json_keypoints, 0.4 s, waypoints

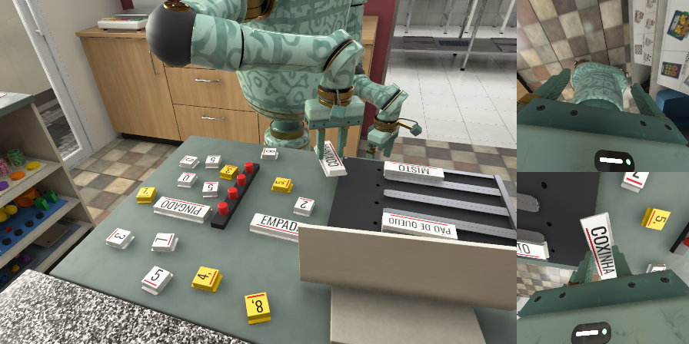R 364 -277 931, 0 0 -100, -65 -76 0, 33. L 345 44 733, 0 0 -100, 0 -100 0, 110. Base. Camera 683 -794 1312, -60 55 -58, 71 70 -6
{"right": {"points": [363.8, -276.8, 1051.2, 381.1, -256.4, 931.2, 347.0, -296.6, 931.1]}, "left": {"points": [345.4, 44.1, 853.5, 345.3, -20.8, 733.5, 345.3, 109.2, 733.5]}, "base": [0.0, 0.0, 0.000]}

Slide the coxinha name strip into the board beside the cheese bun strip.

{"right": {"points": [415.0, -303.7, 1051.5, 415.4, -283.2, 931.3, 415.3, -325.9, 931.6]}, "base": [0.2, 0.0, 0.000]}
